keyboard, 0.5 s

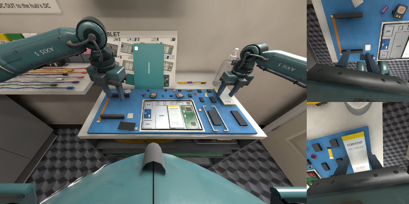R 372 353 400, -1 100 1, 100 1 0, 55. L -149 271 297, 0 100 0, 96 0 -28, 45. Base. Head 0 46. Camera 387, 0 72 70, 100 0 0

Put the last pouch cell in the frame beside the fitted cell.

R> a30 r26 s11 x8
